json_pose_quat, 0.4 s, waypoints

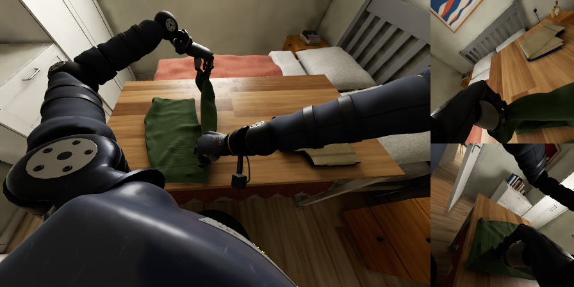R 270 174 129, -3 18 -98, -20 96 19, 0, tips 16 41 126, 22 52 126, 8 52 126, -12 47 121, -28 49 109. L 591 375 185, 7 -5 -100, -76 65 -8, 0, tips 16 -33 125, 22 -48 125, 3 -47 125, -13 -47 121, -28 -49 109. Base. Head 31 57. Camera 110 37 556, 46 28 -84, 52 -85 0
{"right": {"position": [0.270, 0.174, 0.129], "rotation": [0.007, 0.104, -0.990, -0.094], "gripper": 0.000, "thumb": [0.016, 0.041, 0.126], "index": [0.022, 0.052, 0.126], "middle": [0.008, 0.052, 0.126], "ring": [-0.012, 0.047, 0.121], "little": [-0.028, 0.049, 0.109]}, "left": {"position": [0.591, 0.375, 0.185], "rotation": [0.019, -0.418, 0.908, -0.037], "gripper": 0.000, "thumb": [0.016, -0.033, 0.125], "index": [0.022, -0.048, 0.125], "middle": [0.003, -0.047, 0.125], "ring": [-0.013, -0.047, 0.121], "little": [-0.028, -0.049, 0.109]}, "base": [0.000, 0.000, 0.000], "head": [0.549, 1.001]}

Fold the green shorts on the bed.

{"right": {"position": [0.255, 0.197, 0.138], "rotation": [0.011, 0.136, -0.988, -0.075], "thumb": [0.021, 0.084, 0.100], "index": [0.019, 0.026, 0.113], "middle": [0.005, 0.038, 0.119], "ring": [-0.012, 0.047, 0.122], "little": [-0.027, 0.049, 0.109]}, "left": {"position": [0.568, 0.408, 0.197], "rotation": [0.022, -0.417, 0.908, -0.044], "thumb": [0.021, -0.074, 0.103], "index": [0.018, -0.026, 0.114], "middle": [0.006, -0.036, 0.119], "ring": [-0.013, -0.047, 0.122]}}
